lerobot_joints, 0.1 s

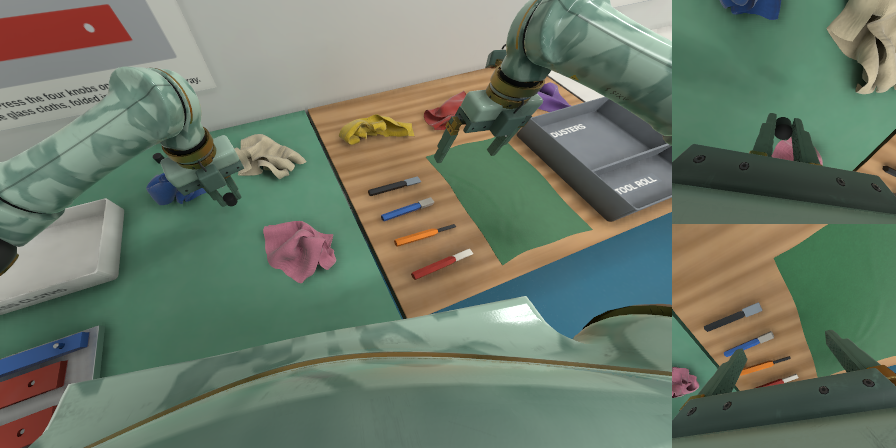R joints 80 66 -64 112 128 -124 87, 457 -340 941, 0 0 -100, 0 -100 0, 110. L joints 74 38 -66 111 119 -130 137, 466 166 893, 1 0 -100, 40 -92 1, 22. Torso joints 268. Base. Head -10 62. Camera 159 -11 1283, 46 -8 -88, -17 -99 0
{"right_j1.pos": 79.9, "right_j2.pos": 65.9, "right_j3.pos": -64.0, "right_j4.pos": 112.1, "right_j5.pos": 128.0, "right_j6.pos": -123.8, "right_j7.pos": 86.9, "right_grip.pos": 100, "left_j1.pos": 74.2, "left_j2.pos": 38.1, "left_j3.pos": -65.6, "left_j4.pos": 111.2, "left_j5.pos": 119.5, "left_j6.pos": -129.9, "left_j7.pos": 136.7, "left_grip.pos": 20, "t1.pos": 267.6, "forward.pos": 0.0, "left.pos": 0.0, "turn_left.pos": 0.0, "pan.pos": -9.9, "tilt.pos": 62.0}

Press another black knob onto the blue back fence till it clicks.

{"right_j1.pos": 80.2, "right_j2.pos": 66.0, "right_j3.pos": -64.0, "right_j4.pos": 112.3, "right_j5.pos": 128.3, "right_j6.pos": -124.1, "right_j7.pos": 87.2, "right_grip.pos": 100, "left_j1.pos": 70.9, "left_j2.pos": 46.4, "left_j3.pos": -62.4, "left_j4.pos": 118.7, "left_j5.pos": 121.5, "left_j6.pos": -130.2, "left_j7.pos": 134.4, "left_grip.pos": 0, "t1.pos": 266.3, "forward.pos": 0.0, "left.pos": 0.0, "turn_left.pos": 0.0, "pan.pos": -9.9, "tilt.pos": 62.0}
